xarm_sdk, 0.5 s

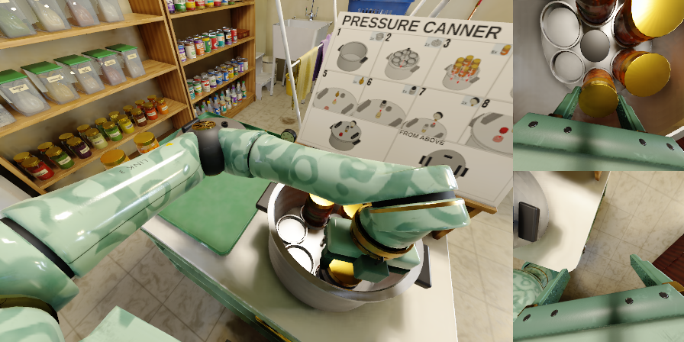R 366 -369 200, 0 1 -100, 42 -91 -1, 110. L 354 -82 97, 0 0 -100, 13 -99 0, 62. Base. Head 21 46. Camera 186 28 473, 65 24 -72, 35 -94 0
right.set_servo_cartesian([365.9, -369.1, 199.8, -179.6, -0.5, 25.0])
right.set_gripper_position(850)
left.set_servo_cartesian([354.2, -82.3, 97.5, -180.0, 0.2, 7.4])
left.set_gripper_position(482)
base.move(0.0, 0.0, 0.0)
head.move(20.5, 45.8)

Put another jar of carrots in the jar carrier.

right.set_servo_cartesian([365.7, -368.8, 200.1, -179.6, -0.5, 25.0])
left.set_servo_cartesian([353.7, -82.1, 96.9, -180.0, 0.2, 7.4])
left.set_gripper_position(598)
base.move(0.1, -0.3, 0.0)
